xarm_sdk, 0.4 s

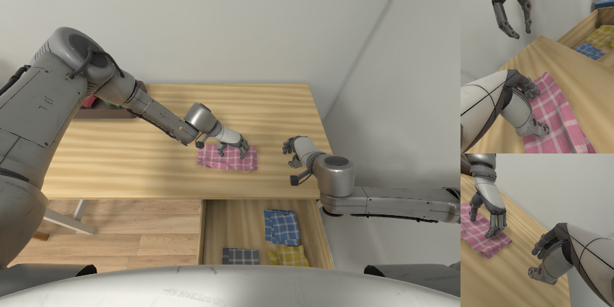R 500 -209 943, 28 5 -96, 95 15 28, 27, tips 15 29 134, 25 72 135, 6 72 135, -11 72 132. L 573 -7 846, 0 -1 -100, 2 100 -1, 66, tips 12 -10 134, 25 -92 136, 6 -93 135, -11 -93 131. Base. Head 0 56. Camera 127 -2 1521, 56 0 -83, 0 -100 0
right.set_servo_cartesian([500.0, -208.6, 943.1, 163.8, -0.1, 99.1])
right.set_gripper_position(218)
right.move_thumb(15.1, 29.3, 133.9)
right.move_index(24.8, 72.0, 135.1)
right.move_middle(6.5, 72.1, 135.4)
right.move_ring(-11.3, 72.4, 131.6)
left.set_servo_cartesian([573.2, -6.8, 845.7, -179.3, -0.1, 179.1])
left.set_gripper_position(544)
left.move_thumb(11.9, -9.9, 134.4)
left.move_index(24.8, -92.3, 135.6)
left.move_middle(6.5, -92.5, 135.5)
left.move_ring(-11.3, -93.2, 131.1)
base.move(0.0, 0.0, 0.0)
head.move(0.1, 55.9)

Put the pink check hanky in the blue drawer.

right.set_gripper_position(219)
right.move_thumb(15.0, 28.6, 133.8)
right.move_index(24.8, 72.1, 135.2)
right.move_middle(6.4, 72.2, 135.5)
right.move_ring(-11.3, 72.6, 131.7)
left.set_servo_cartesian([572.2, -6.2, 838.9, -179.3, -0.1, 179.1])
left.set_gripper_position(546)
left.move_thumb(11.6, -9.8, 134.4)
left.move_middle(6.4, -92.7, 135.5)
left.move_ring(-11.3, -93.3, 131.1)
base.move(0.0, -0.1, 0.0)
